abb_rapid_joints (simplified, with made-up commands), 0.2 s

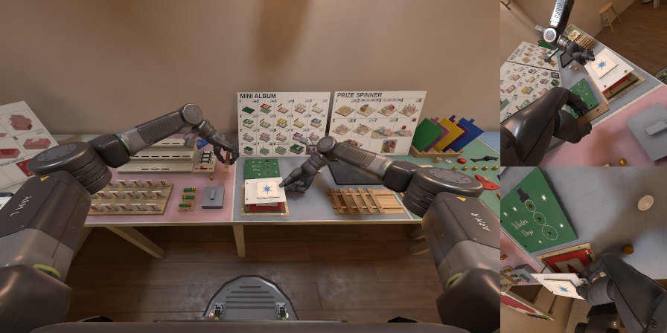R joints 71 36 -92 62 131 -81 76, 454 -122 72, -50 86 -8, -1 -10 -100, 0, tips 15 40 124, 24 53 125, 7 53 125, -10 43 56, -22 42 51. L joints 80 29 -85 67 113 -64 -60, 547 93 116, 0 0 -100, -2 100 0, 13, tips 14 -33 124, 23 -61 125, 6 -62 125, -10 -43 56, -22 -42 51. Torso joints 316. Base. Head 0 47. Camera 85 0 605, 66 0 -75, 0 -100 0
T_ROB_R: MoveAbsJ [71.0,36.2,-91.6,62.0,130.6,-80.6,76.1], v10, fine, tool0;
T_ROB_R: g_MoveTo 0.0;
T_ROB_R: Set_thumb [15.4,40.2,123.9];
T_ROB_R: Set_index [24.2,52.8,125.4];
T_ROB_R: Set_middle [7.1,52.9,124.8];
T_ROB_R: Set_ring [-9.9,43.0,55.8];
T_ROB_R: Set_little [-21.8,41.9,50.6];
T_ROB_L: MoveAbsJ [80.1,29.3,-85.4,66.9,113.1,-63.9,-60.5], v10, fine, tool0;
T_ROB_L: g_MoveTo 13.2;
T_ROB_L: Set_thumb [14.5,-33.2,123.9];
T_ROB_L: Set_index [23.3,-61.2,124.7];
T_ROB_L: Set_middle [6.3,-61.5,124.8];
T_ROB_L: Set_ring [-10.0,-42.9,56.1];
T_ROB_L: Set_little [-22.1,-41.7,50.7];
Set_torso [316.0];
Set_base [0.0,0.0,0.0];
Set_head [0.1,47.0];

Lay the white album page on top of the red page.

T_ROB_R: MoveAbsJ [72.0,36.2,-92.7,63.4,128.9,-80.0,78.6], v30, fine, tool0;
T_ROB_R: Set_thumb [16.9,55.1,118.0];
T_ROB_R: Set_index [22.2,45.5,122.1];
T_ROB_R: Set_middle [5.8,46.6,121.5];
T_ROB_R: Set_ring [-10.0,43.3,55.6];
T_ROB_R: Set_little [-21.3,41.5,50.8];
T_ROB_L: g_MoveTo 0.0;
T_ROB_L: Set_thumb [15.3,-45.3,119.9];
T_ROB_L: Set_index [22.6,-54.8,122.9];
T_ROB_L: Set_middle [5.8,-56.5,122.6];
T_ROB_L: Set_ring [-10.2,-42.3,56.0];
T_ROB_L: Set_little [-21.9,-41.7,50.6];
Set_base [0.1,-0.2,0.0];
